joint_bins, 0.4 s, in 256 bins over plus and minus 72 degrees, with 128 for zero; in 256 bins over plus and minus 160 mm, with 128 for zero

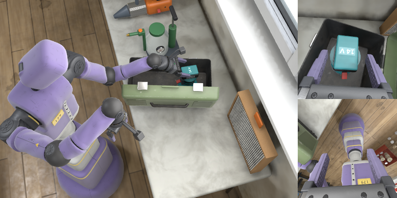R joints 117 5 -77 69 -72 111 -110, 350 28 447, 0 0 -100, 0 -100 0, 68. L joints 17 23 37 92 8 -62 2, 383 496 202, 62 52 -59, 64 -77 0, 68. Torso joints 416. Camera 676 -263 1540, -24 36 -90, 86 50 -3

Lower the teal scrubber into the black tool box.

128 128 128 128 128 128 128 255 128 131 130 154 130 100 131 254 128
